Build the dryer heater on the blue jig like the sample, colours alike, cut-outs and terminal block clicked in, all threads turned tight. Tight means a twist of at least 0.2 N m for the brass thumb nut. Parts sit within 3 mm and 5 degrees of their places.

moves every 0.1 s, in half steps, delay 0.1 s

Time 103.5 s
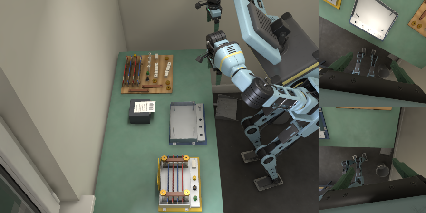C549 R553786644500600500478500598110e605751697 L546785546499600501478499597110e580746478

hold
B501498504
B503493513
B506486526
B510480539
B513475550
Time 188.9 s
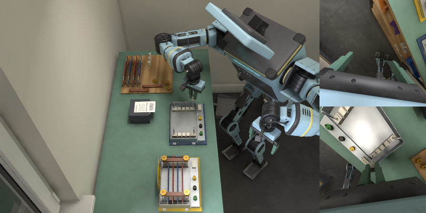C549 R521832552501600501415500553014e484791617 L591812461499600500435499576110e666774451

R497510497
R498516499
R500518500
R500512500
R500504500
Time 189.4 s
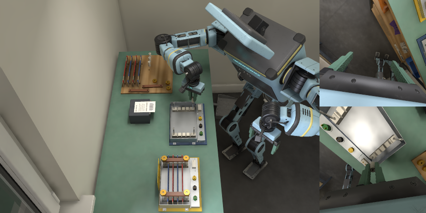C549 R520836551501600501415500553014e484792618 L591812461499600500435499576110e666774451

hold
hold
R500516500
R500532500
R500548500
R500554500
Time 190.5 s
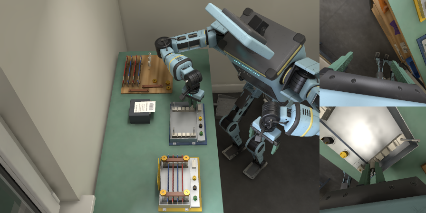C549 R520849551500600501415500553014e484799619 L592812461499600500435499576110e666774451

R500504500500500500512
hold
hold
hold
R500498500
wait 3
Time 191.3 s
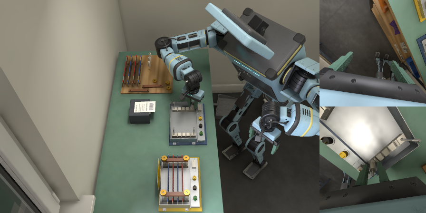C549 R520850551500600501415500553026e484799619 L591812461499600500435499576110e666774451

R500482500
R500462500
R500442500
R499428502
R484432519
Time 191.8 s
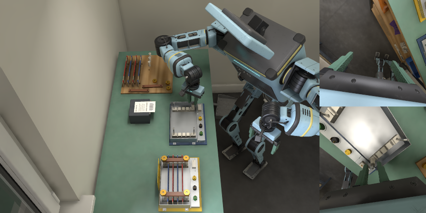C549 R520840551501600500415500553026e484795618 L591812461499600500435499576110e666774451

R469446539500496500505
R451464560500492500500
R439482577502490500500
R435496585502488500500e508496612
R435502587500486500500e517498615
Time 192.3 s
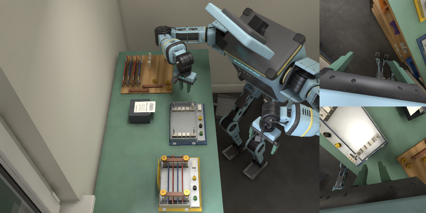C549 R509829566501600500412500548031e484790634 L591812461499600500435499576110e666774451

R435504587500486500500e526496609
R435504587502486500500
R438506588502486501500
R440506590500486502500
R443506591500486500500
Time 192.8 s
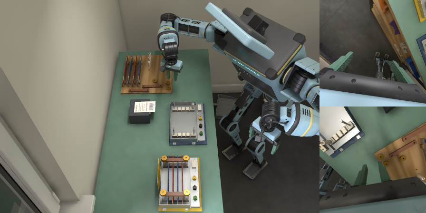C549 R493830588501600501407500537031e491789663 L591812461499600500435499576110e666774451

R443506591500486500500
R445506590502486500500
R445506592502486500500
R448504594500486502500
R448504596500486502500
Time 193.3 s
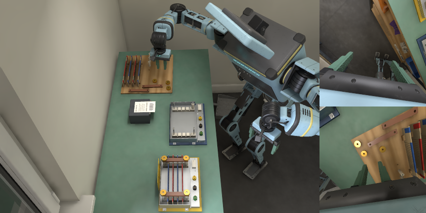C549 R477832616501600501403501524031e505788684 L591812461499600500435499576110e666774451

R450506595500486500500e544494542
R452506595500486500500e542496535
R452508595500484500500e537500530
R454512596500486500500
R457520591500488502500
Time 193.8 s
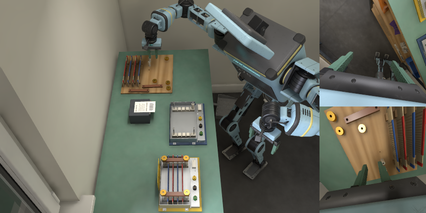C549 R464834642501600500401501510031e518786695 L591812461499600500435499576110e666774451

R464530584502492501500
R474540558
R486546533500498500500
R495538512
R499524502
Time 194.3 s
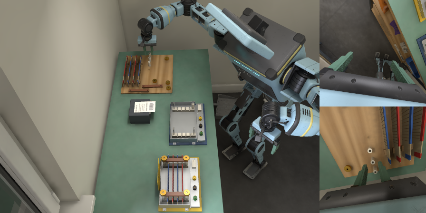C549 R457843659500600500400500505031e523785698 L591812461499600500435499576110e666774451

R500514500
hold
R500502498
hold
hold
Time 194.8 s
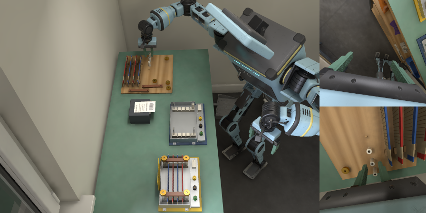C549 R457846659500600500400500505031e523785698 L591812461499600500435499576110e666774451

hold
R502516500
R502532500
R502536500
R500530500
R500518500
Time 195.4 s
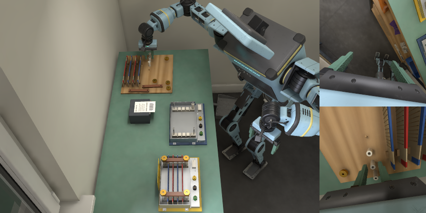C549 R458851659500600501400500505031e522785698 L591812461499600500435499576110e666774451

hold
hold
hold
R500498500500500500469
hold
hold
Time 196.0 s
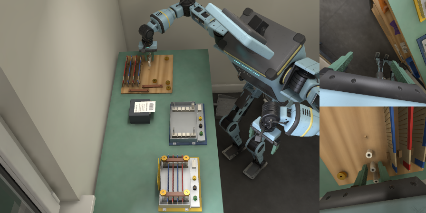C549 R458853659500600501400500505024e522785698 L591812461499600500435499576110e666774451

hold
hold
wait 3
R500484502
R500464500
R502442500e505502503
